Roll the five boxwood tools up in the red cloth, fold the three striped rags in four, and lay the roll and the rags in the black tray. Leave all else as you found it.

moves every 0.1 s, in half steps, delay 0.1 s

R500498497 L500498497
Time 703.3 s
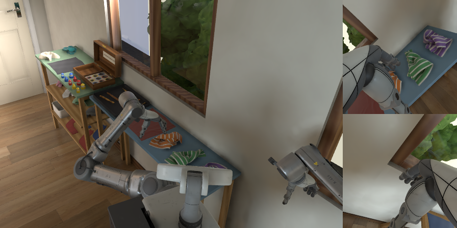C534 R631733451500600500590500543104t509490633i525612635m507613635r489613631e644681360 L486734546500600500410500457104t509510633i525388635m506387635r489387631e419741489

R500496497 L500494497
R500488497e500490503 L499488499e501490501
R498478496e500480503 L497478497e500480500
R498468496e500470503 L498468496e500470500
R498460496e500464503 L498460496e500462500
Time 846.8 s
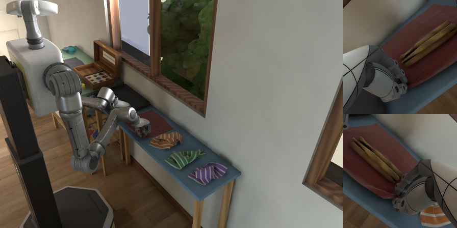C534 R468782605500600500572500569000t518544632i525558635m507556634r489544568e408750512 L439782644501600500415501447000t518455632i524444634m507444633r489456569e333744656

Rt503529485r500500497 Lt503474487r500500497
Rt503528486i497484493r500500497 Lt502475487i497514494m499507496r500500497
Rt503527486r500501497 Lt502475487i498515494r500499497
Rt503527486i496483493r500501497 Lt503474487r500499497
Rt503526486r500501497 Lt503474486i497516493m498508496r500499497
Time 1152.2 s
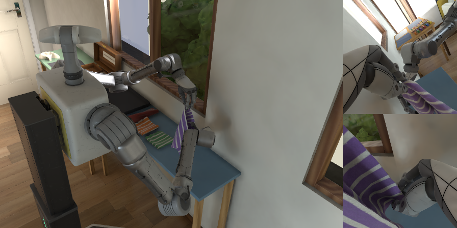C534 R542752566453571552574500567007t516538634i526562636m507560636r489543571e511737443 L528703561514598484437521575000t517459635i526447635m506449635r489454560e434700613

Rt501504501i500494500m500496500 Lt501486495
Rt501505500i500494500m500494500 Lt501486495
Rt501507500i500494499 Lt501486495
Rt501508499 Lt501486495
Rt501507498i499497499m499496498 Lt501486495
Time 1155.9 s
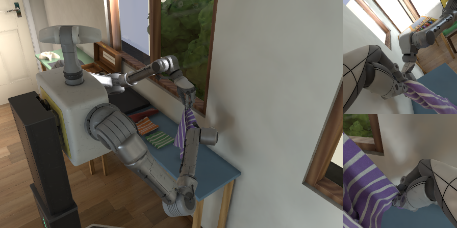C534 R550751560463581545574496567000t517542636i527553635m508553637r489547560e516734440 L529706567520597485437525573000t517459635i526446636m506449635r489454560e429703614

R519484482491500486500t502517495 L498510520499496492500t501486495
R519482482489498485500t502517494 L498510520499498492500t501486495
R517480483489498485500t502517494 L498512520501498493500t501486495
R516478485489500485500t502517494 L498512520502496491500t501486495
R515474486488500484500t502517494 L497512521502496491500t501486495
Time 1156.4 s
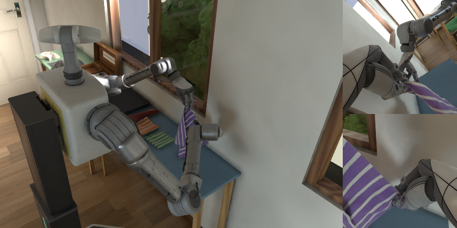C534 R555747555474589537573493568000t517543636i527553635m508554637r489547560e521730439 L529709572527595486436529572000t517459635i526447636m506449635r489454560e425706614

R515472486488500484500t502517494 L497512521501496490500t501486496
R512472487488500484500t502517494 L499512523499496492500t501486496
R509470490491498484500t502517494 L499512523501496493500t501486496
R509468490491498484500t502517495 L497512521501496493500t501486495e487516494
R508468491488500484500t502517495 L498512520502498491500t501486495
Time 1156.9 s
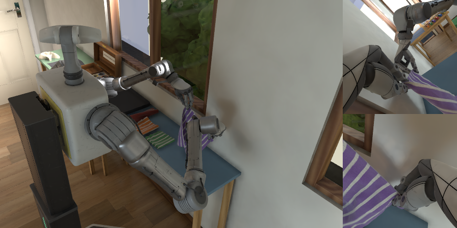C534 R560740552488595528571489570000t517543636i527553635m508553637r489547560e526726439 L529713579535593488436533570000t517459635i526446636m506449635r489454560e419710614

R505466494488500484500t502517495 L498512520501498490500t501486495
R504468496489500485500t502517494 L497510521499496492500t501486495
R503466497489498485500t502517494 L498510520501496493500t501486495
R500466497489498485500t502517494 L497510519501496493500t501486495
R500466497491500486500t502517494 L498510517501498493500t501486495
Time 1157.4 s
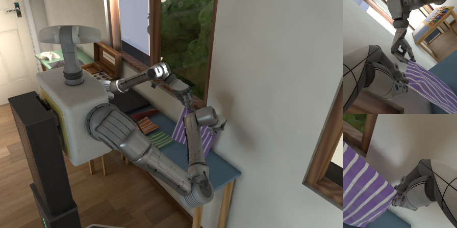C534 R562732550502598518569486571000t517543636i527554635m508554637r489547560e531721442 L530716584542590489437537568000t517459635i526447636m506449635r489454560e415713613

R499468499491500489500t502516494 L498510517501498493500t501486496
R496468502491500489500t502516494 L498508517501496493500t501486496
R496472502491500489500t502516494 L497508516501496493500t501486496
R495472503494500489500t502517495 L498506514t501487495
R495474503495500490500t502517495 L498506514501498496500t501487495
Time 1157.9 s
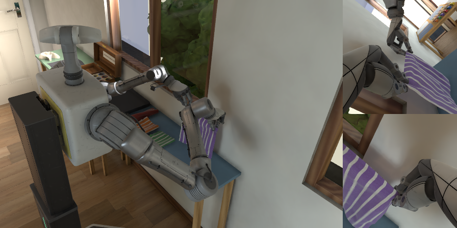C534 R562724550512599510567484572000t517543635i527553635m508553637r489547560e535717446 L530719588548587491438541567000t517458635i527446636m506448636r489454560e411716612

R495478503494498492500t502517495 L498506511501498496500t501487496
R496482502495498493500t502516494 L496506507t501487496
R499486501t502516494 L498500506t501487496
R499492499499500499500t502516494 L497498503t501487496
R500498497t502516494 L497498500501500499500t501487496
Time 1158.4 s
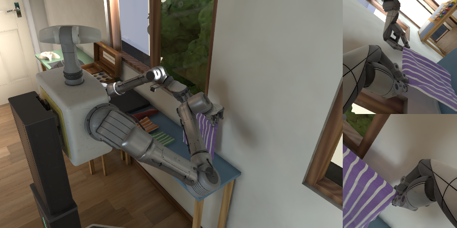C534 R561720552518598507566483573000t517543635i527554636m508554637r489547560e537714450 L530720591550586491438542566000t517458635i527446636m506448635r489454560e410717612

Rt502516495 Lt501487496
Rt502516495 Lt501487496
Rt502516495 Lt501487496
Rt502516494 Lt501487496
Rt502516494 Lt501487496
